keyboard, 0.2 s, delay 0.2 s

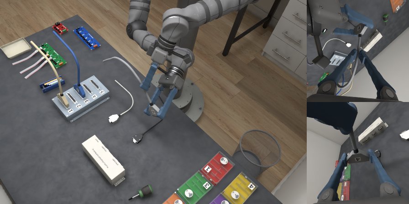R 77 923 603, -43 36 -83, -54 63 56, 68. L 37 827 659, -33 88 -33, -23 -42 -88, 8. Camera 1073, 6 82 58, 100 -8 0

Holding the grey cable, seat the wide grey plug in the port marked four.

R> x10 L> z30
